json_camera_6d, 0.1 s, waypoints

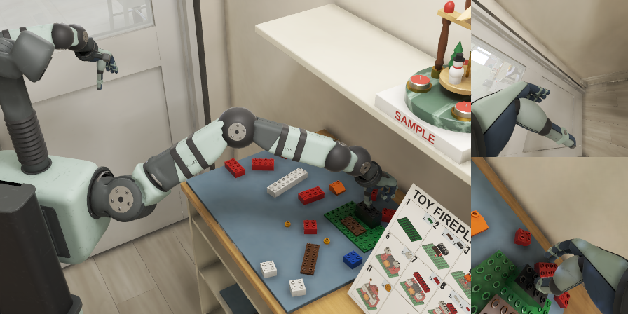R 360 111 1468, 5 80 60, 86 -34 38, 40, tips 10 14 103, 20 66 105, 5 67 105, -8 34 55. L -379 -233 1707, 5 79 60, -28 59 -75, 81, tips 13 10 103, 18 -89 104, 3 -89 105, -11 -90 102. Base. Camera 1063, -5 -79 -61
{"right": {"position": [0.360, 0.111, 1.468], "rotation": [-0.505, -0.492, 0.709, 0.862, -0.339, 0.378], "gripper": 0.040, "thumb": [0.010, 0.014, 0.103], "index": [0.020, 0.066, 0.105], "middle": [0.005, 0.067, 0.105], "ring": [-0.008, 0.034, 0.055]}, "left": {"position": [-0.379, -0.233, 1.707], "rotation": [0.959, 0.128, -0.254, -0.280, 0.593, -0.755], "gripper": 0.081, "thumb": [0.013, 0.010, 0.103], "index": [0.018, -0.089, 0.104], "middle": [0.003, -0.089, 0.105], "ring": [-0.011, -0.090, 0.102]}, "base": [0.000, 0.000, 0.000]}

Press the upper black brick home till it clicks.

{"right": {"position": [0.363, 0.113, 1.466], "rotation": [-0.496, -0.501, 0.709, 0.866, -0.341, 0.365], "gripper": 0.043, "thumb": [0.014, 0.011, 0.105], "index": [0.020, 0.066, 0.105], "middle": [0.005, 0.067, 0.105], "ring": [-0.008, 0.034, 0.055]}, "left": {"position": [-0.373, -0.233, 1.707], "rotation": [0.959, 0.131, -0.252, -0.280, 0.593, -0.755], "gripper": 0.081, "thumb": [0.013, 0.010, 0.103], "index": [0.018, -0.089, 0.104], "middle": [0.003, -0.089, 0.105], "ring": [-0.011, -0.090, 0.102]}, "base": [0.000, 0.000, 0.001]}
